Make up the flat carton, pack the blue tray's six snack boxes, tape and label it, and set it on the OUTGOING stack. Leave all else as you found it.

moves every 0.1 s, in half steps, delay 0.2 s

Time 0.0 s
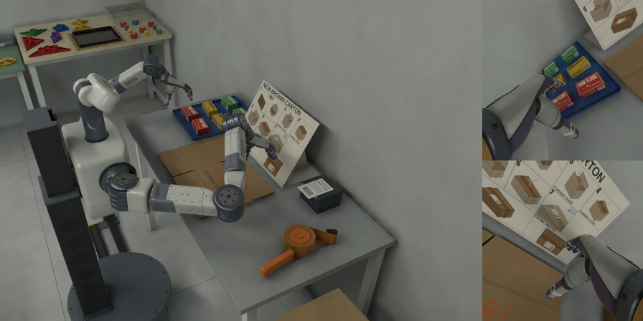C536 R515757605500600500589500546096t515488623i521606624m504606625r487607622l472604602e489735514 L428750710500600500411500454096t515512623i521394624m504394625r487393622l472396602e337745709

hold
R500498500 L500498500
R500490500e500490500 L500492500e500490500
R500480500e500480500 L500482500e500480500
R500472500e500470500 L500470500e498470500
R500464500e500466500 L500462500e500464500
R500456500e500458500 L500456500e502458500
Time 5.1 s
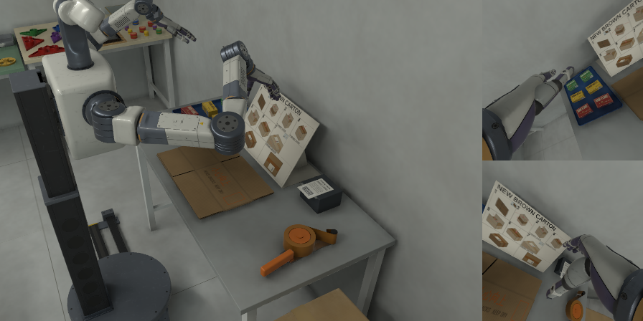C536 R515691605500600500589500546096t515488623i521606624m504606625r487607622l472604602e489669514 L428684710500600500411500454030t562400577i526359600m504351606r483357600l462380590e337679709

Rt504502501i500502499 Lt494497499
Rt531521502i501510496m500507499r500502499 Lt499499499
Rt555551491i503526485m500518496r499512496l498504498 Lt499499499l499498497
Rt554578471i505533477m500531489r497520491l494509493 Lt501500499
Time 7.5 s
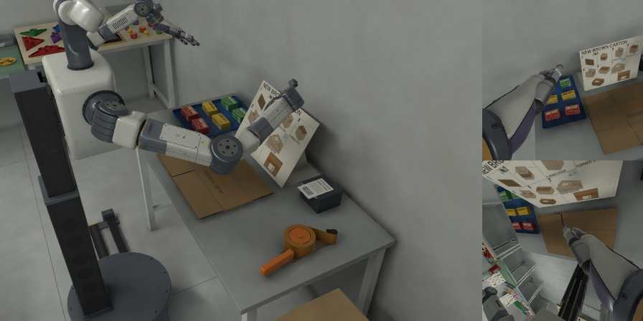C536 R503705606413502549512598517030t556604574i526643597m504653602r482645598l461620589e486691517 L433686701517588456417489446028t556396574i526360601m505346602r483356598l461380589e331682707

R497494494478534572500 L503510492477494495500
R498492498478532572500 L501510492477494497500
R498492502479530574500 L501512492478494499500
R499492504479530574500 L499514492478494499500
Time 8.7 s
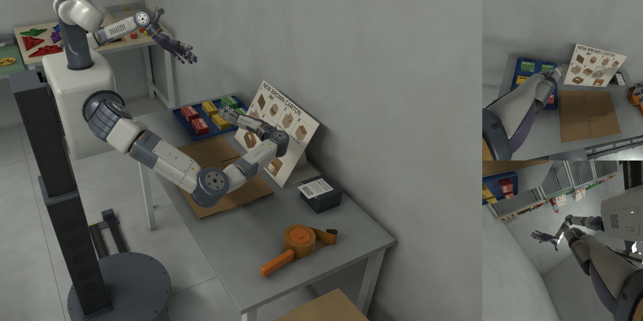C536 R506700610507463593401511512030t556604574i526643597m505653602r482645598l461620589e474709501 L432696696525558423426461446028t556396574i526360601m505346602r483356598l461380589e323684704

R491512520485508579500e481516479 L483536507484490513500
R489512520485506579500 L481536507486490514500
R487514520486502581500 L479536505490490514500
R487516520486502581500 L479534507492490513500
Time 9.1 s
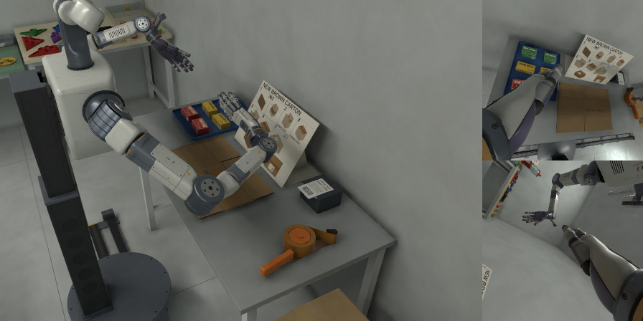C536 R505703614528485595412458519030t556604574i526643597m505653602r482645598l461620589e470712496 L428703697526551418434448446028t556396574i526360601m505346602r483356598l461380589e321686702

R487518520488500581500 L479534507492490513500
R485520518488500581500 L479534509492488513500
R483522519488498581500 L479534509494488513500
R481524519486498581500 L477534507494486513500
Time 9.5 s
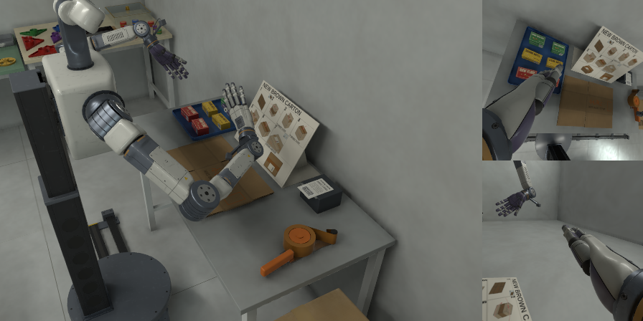C536 R502707619529511595449418525030t556604574i526643597m505653602r482645598l461620589e467715494 L424710699528549417443439445028t556396574i526360601m505346602r483356598l461380589e318687701

R479524519486498581500 L477532507494486513500
R479524519486498581500 L477532507494486511500
R478526517488498581500 L475532508496486511500
R478528515488500581500 L475534508496484511500
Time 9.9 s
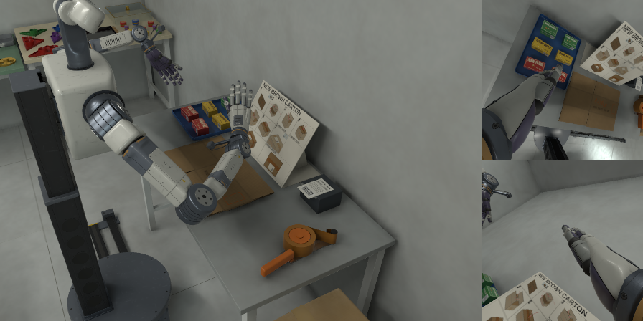C536 R497714623511536593509407535030t556604574i526643597m505653602r482645598l461620589e465717493 L419717701532547418456431443028t556396574i526360601m505346602r483356598l461380589e315691698

R476528514486502581500 L475532508495482509500
R475528512483502579500 L475530506495482509500
R473530512483502579500 L473530506495482507500
R473530512483502579500 L473530506495480507500
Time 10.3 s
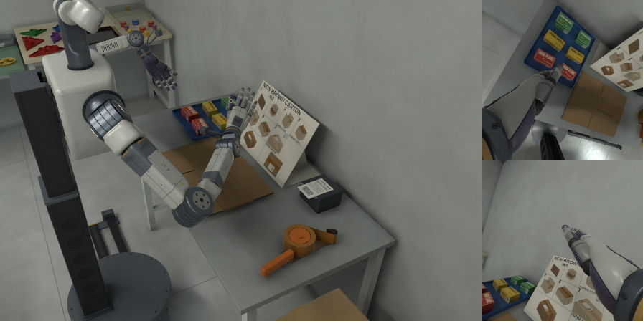C536 R492719625490544589553427542030t556604574i526643597m505653602r482645598l461620589e462721494 L414723702539547421467427441028t556396574i526360601m505346602r483356598l461380589e311696694

R473530510482504582500 L471532506493478505500
R473530506479506580500 L470530504493478505500
R472530504479508578500 L470530504495478505500
R472530502479510578500 L470528504494478503500
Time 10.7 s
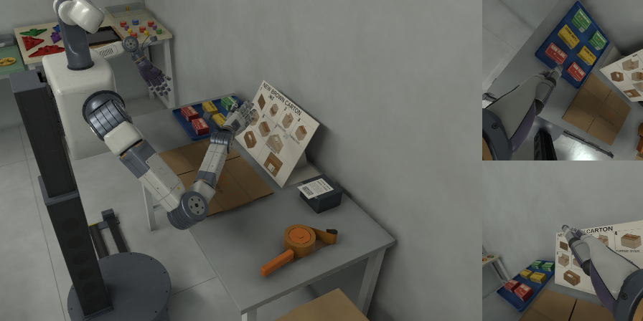C536 R485726627467543584584474547030t556604574i526643597m505653602r482645598l461620589e457728498 L409729703548545425479423440028t556396574i526360601m505346602r483356598l461380589e306702687

R472528502477510578500 L470526504494478503500
R470528500477510576500 L472526502494478503500
R468528501475512576500e502508524 L470524502492478501500
R467528497473514579500 L470524502492478501500
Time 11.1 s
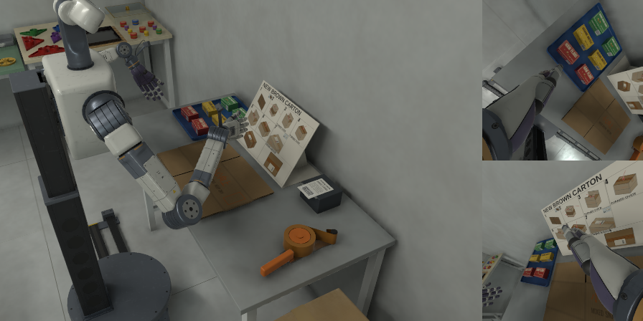C536 R478731628451532581587530540030t556604574i526643597m505653602r482645598l461620589e453733503 L403735705559544432490420440028t556396574i526360601m505346602r483356598l461380589e301707680

R469524494473514577500 L468522503494478501500
R467522495473514577500 L468522503494476501500
R465522493473514575500 L468522501492476499500
R471518494477512562500 L474518502494482499500
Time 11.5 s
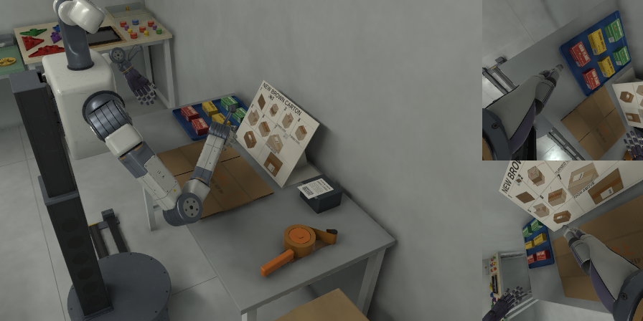C536 R470736627446516583554582520030t556604574i526643597m505653602r482645598l461620589e453734508 L396740706571540442501417444028t556396574i526360601m505346602r483356598l461380589e297711671

R485510496487506534500 L486508500498490500500
hold
hold
hold
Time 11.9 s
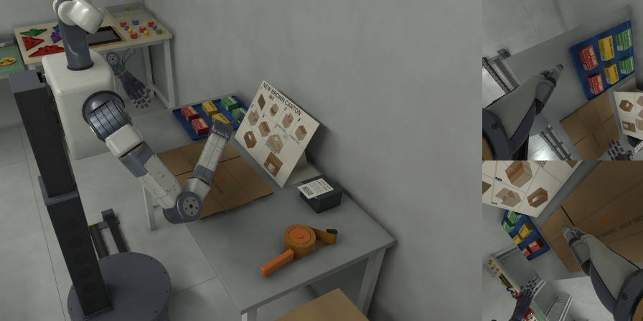C536 R468738626447510584535593511030t556604574i526643597m505653602r482645598l461620589e453735510 L394741706574539446505416446028t556396574i526360601m505346602r483356598l461380589e294713666

hold
B500497497
B500486485
B500470468
L505498493500500500500 B501455452
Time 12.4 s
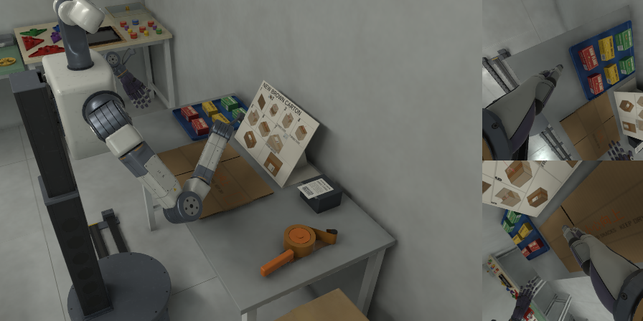C536 R469738624448511585536593510030t556604574i526643597m505653602r482645598l461620589e453735507 L396742704574539444504416446028t556396574i526360601m505346602r483356598l461380589e297713666

B502446443
B504444440
R498500498500500500500 B507449446
L495502507 B507459456
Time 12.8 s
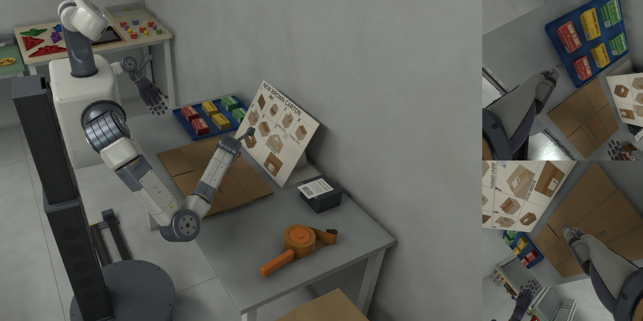C536 R484738592459511591536593505030t556604574i526643597m505653602r482645598l461620589e452735476 L423741682565539435497416446028t556396574i526360601m505346602r483356598l461380589e322713656

B505475472
hold
hold
hold
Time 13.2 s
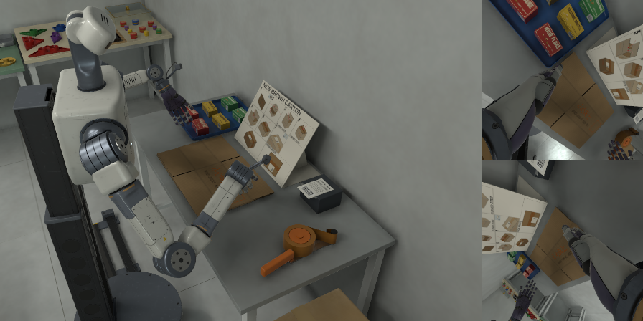C536 R496738565470510595537593501030t556604574i526643597m505653602r482645598l461620589e451735457 L445741661558539428491416446028t556396574i526360601m505346602r483356598l461380589e339713649

hold
R503500495
hold
hold
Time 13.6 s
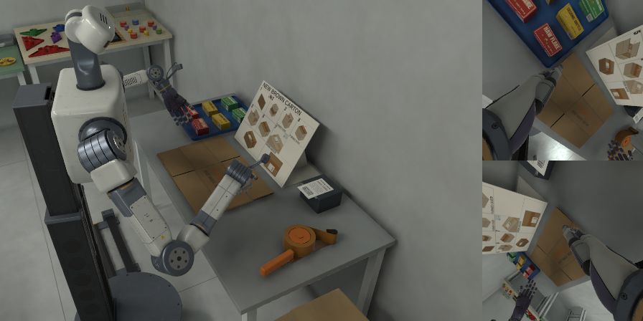C536 R494738567470511595537593501030t556604574i526643597m505653602r482645598l461620589e451735459 L444741663558539428491416447028t556396574i526360601m505346602r483356598l461380589e338713650

hold
hold
hold
R498534502 L500532498
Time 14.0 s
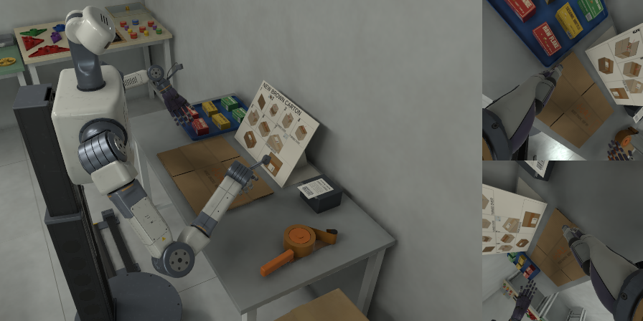C536 R495738567470511595537593501030t556604574i526643597m505653602r482645598l461620589e451735458 L444741663558539428491416447028t556396574i526360601m505346602r483356598l461380589e338713650

R493568507 L498566500
R489586510 L494584503
R491580509 L496580503
R491574509 L500572498
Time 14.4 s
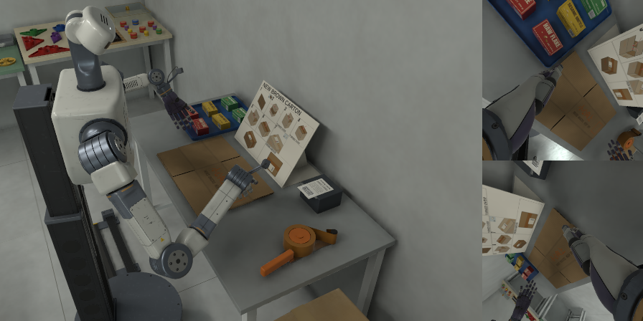C536 R494746568470511595537593501030t556604574i526643597m505653602r482645598l461620589e447738459 L444750663558539428491416447028t556396574i526360601m505346602r483356598l461380589e338716647

R493558509 L503556493
R492532513 L504534487
R490512516 L508512485
R490504518 L509504480
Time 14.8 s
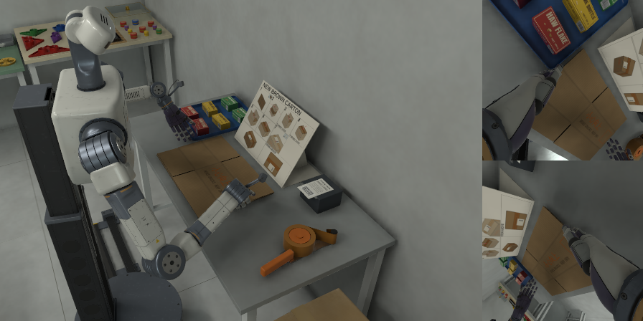C536 R492760570470510595537593502029t556604574i526643597m505653602r482645598l461620589e443740461 L444763662558539428490416447028t556396574i527360601m505346602r483356598l461380589e339720644

R491502520m498501499r499499500 L510502484496500499500i499497496
R490498518498500500500 L502500500485500492500m499501501
R490494518498500500500r499500499 L494498513472500486500
R490490518498500500500m497499501r499499501 L489500522463502481500m498502502
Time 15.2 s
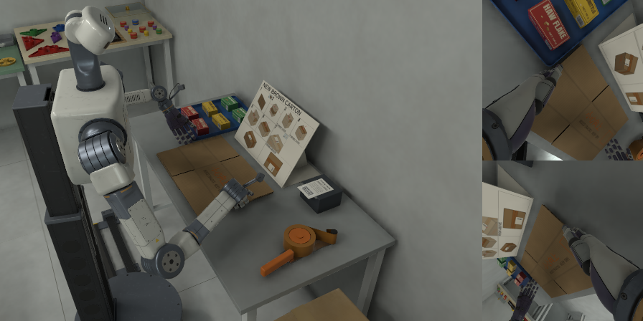C536 R491760573470512595538592500030t556604574i526643597m506654601r483645597l461620589e443741463 L445764659558538429490416447029t556396574i526359600m505345600r483354596l461380589e339721644

R492488517496500501500m497498502r500499501 L489502524459502480500m497502503
R492486517496498499500m498497504r500499502 L489504522458502478500m496502502r499502503
R493486519498498498500m498496505 L491506520456502478500m496502502
R493484519498498500500 L490508518454504476500m495501500
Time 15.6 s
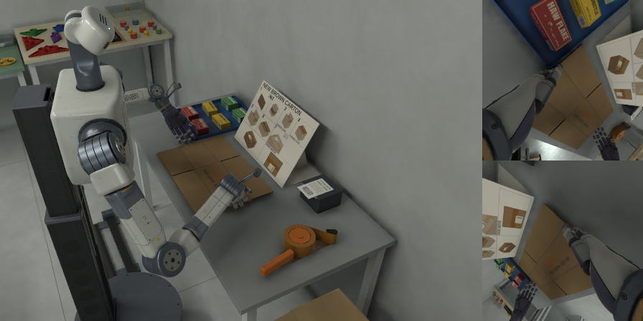C536 R489759575471517594540592496031t556604574i526643597m504657598r482648594l461620589e444741465 L442761665562517423481408465028t556396574i526359600m507346602r483354596l461380589e342723643

R493484519498500500500m499493508r501496506 L490508516454504476500m495501501r497501501
R491484522498500500500 L490506514454502476500m494501501r497502502
R489484522500498500500r501494508 L492506513454502478500i500496495m494502502r496502502
R489478522m499490512r501493509 L495506505463502481500i500496494m493502502r495502502
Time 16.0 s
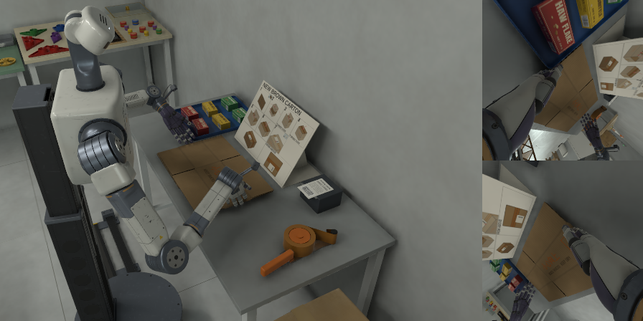C536 R489757576472523593542590491032t556604574i526643597m504659595r482650591l461620589e446740467 L440759670562491422469406486028t556396574i527360601m507347601r485354597l461380589e347727643

R487474522505498503500m499489513r501492510 L500504498474504488500i500496493m493503503
R487470522507498503500m499488514r501491511 L502504490i500495493m493503504r495503503
R487464522m499487515r501490511 L506504485485504494500i501495492m492503504r495504504
R487448520504496501500m499487515r500490511 L512504472i501495492r495505505
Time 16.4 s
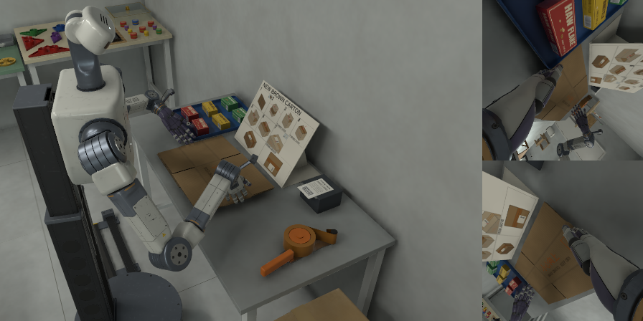C536 R488753578473527592544589487032t556604574i526643597m504659595r482650591l461620589e448740469 L438759673561475425462408500029t556396574i526360601m506345599r484353595l461380589e352728644

R487432522498496498500m499488513r500489512 L520504457i501495491m492505505r495505506
R482430531487496496500m498487514 L524506446i500498495r495505506
R477438538481498493500m498486515r500489511e555472557 L528504443i500500499m492506506r495506506
R474446546476498489500r499489511 L528504441i500501503r495506506
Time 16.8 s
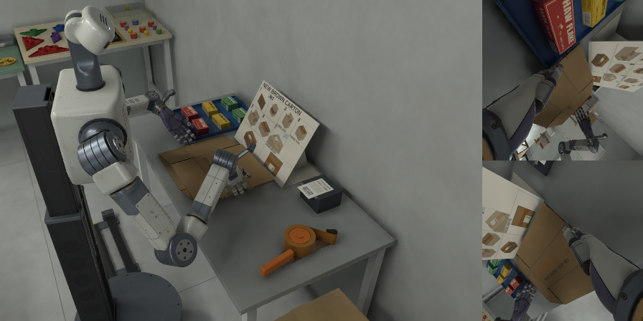C536 R488742579474534590548586481031t556604574i526643597m505656598r483648594l461620589e456736473 L440759670561475425461408500031t556396574i527355595m505345600r483353595l461380588e350730642

R471456551476496489500m497486515r499489511e559456572 L529504439i500502504m492506506r495506507
R465460562476496489500m496486514e566438577 L533504434i500502502m492506507
R458464573478496491500e563428586 L536504430r496507507
R449472592490496499500r498490510e532448596 L533504434483502492500r496507507
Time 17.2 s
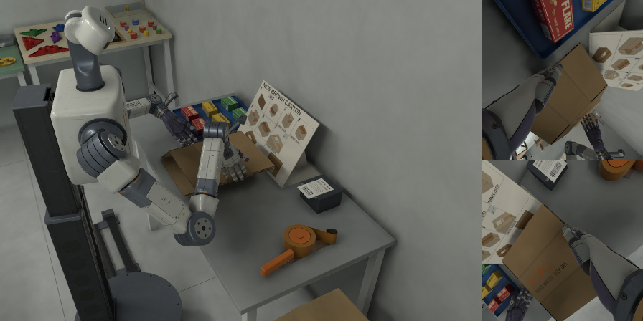C536 R484730586482561577559570459030t556604574i526643597m506655601r484646596l461620588e471725488 L445759660561476424462408499029t556396574i527357598m504346600r482354596l461379588e349732638

R441486608e502474597 L525504448
R436502617516496514500m493486513r496490511e494482580 L513506466478500489500
R438522616523496519500m493486513r495490511e498478555 L505508477476498485500m493507507r497508508
R449518605525498517500m497491507r499501499e506464544 L494502501481494483500m496505505r499503503
